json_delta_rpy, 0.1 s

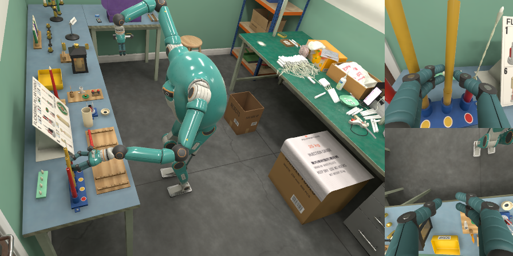R 359 -429 285, -8 -12 -99, 6 99 -12, 26, tips 0 -22 145, 12 21 146, -12 21 146. L 728 381 159, 97 -11 -23, -11 -99 0, 15, tips 0 17 145, 12 -15 147, -12 -15 146. Base. Camera 605 1335 1260, -33 -66 -67, -94 32 14

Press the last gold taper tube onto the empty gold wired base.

{"right": {"grip": 0.21}, "left": {"grip": 0.16, "index": {"index_x": 0.0, "index_y": -1.3, "index_z": 0.0}, "middle": {"middle_x": 0.0, "middle_y": -1.2, "middle_z": 0.0}}}
